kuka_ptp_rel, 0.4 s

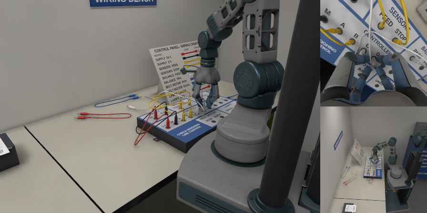R joints 83 -53 2 134 0 44 75, 312 -299 908, 0 0 -100, -25 -97 0, 28, tips 0 -24 157, 23 0 157, 0 23 157, -23 0 157. Torso joints 580. Base. Camera -93 601 1317, 53 -75 -41, -82 -58 0

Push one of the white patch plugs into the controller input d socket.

PTP_REL {A1 -0.41, A2 0.62, A3 -5.05, A4 -2.86, A5 -0.06, A6 7.93, A7 -0.14}
GRIP(30.0)
SET_thumb({thumb_x 0.0, thumb_y 1.5, thumb_z -0.1})
